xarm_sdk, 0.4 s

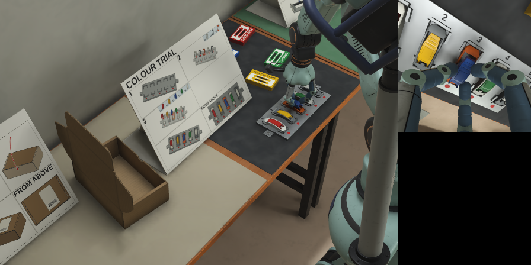R 375 -251 843, 0 0 -100, 2 -100 0, 21, tips 0 -19 147, 15 9 146, -16 10 146. Base. Camera -268 1051 2131, 43 -55 -71, -78 -62 0
arm.set_servo_cartesian([375.0, -250.7, 843.0, -180.0, 0.2, 1.1])
arm.set_gripper_position(125)
arm.move_thumb(0.0, -19.1, 147.1)
arm.move_index(14.7, 9.3, 146.1)
arm.move_middle(-16.1, 9.7, 145.8)
base.move(0.0, 0.0, 0.0)

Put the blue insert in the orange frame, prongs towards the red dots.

arm.set_servo_cartesian([375.7, -250.0, 838.0, -180.0, 0.2, 1.4])
arm.set_gripper_position(36)
arm.move_thumb(0.0, -11.2, 144.2)
arm.move_index(12.5, 3.5, 144.1)
arm.move_middle(-14.7, 4.6, 144.5)
